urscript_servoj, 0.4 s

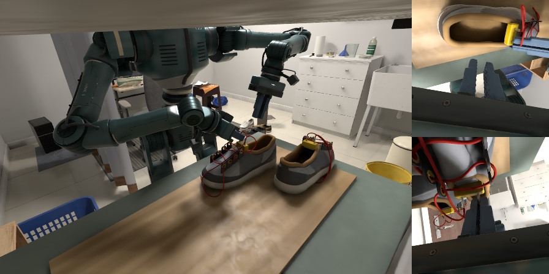R joints 42 34 -64 113 -104 51 -29, 368 47 140, 0 80 -60, -100 2 2, 2. L joints 81 60 -89 128 -89 70 -123, 348 146 186, -1 -34 -94, -17 -93 34, 12. Torso joints 495. Base. Camera 832 -354 447, -77 46 -45, 53 85 -6
servoj([0.7283, 0.5892, -1.1149, 1.9744, -1.8124, 0.8979, -0.4981]) # right
rq_move(250) # right
servoj([1.4214, 1.0518, -1.5451, 2.2383, -1.5474, 1.2144, -2.1504]) # left
rq_move(226) # left
set_torso([0.495])
set_base([0.000, 0.000, 0.0000])

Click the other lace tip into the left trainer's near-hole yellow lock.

servoj([0.7273, 0.5908, -1.1152, 1.9775, -1.8139, 0.8974, -0.4964]) # right
rq_move(214) # right
servoj([1.4508, 1.0581, -1.5423, 2.2046, -1.5804, 1.2720, -2.1414]) # left
rq_move(125) # left
set_base([0.000, 0.000, 0.0002])
